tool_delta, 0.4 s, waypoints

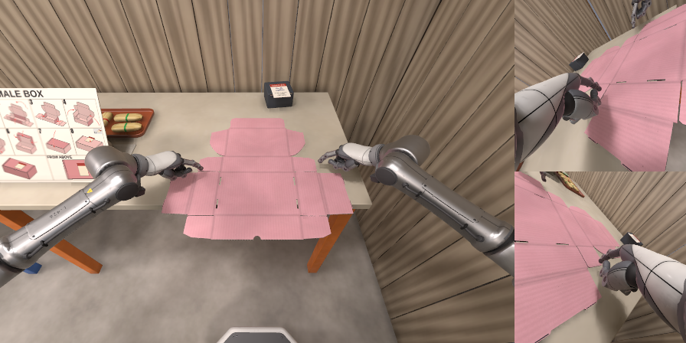R 271 576 502, -10 99 14, -61 -17 77, 0, tips 27 86 102, 31 116 132, 6 44 70, -11 41 64. L -244 575 465, 14 98 16, -66 21 -72, 0, tips 27 -85 102, 31 -118 131, 5 -44 70, -11 -40 63. Base. Head 0 49. Camera 1390, 0 75 66, 100 0 0

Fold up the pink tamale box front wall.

R459555500499504481500t500500500i500502499m500500499r500500500 L565504498508509532500t500500500i500499499m500501500r500500500 B500500500
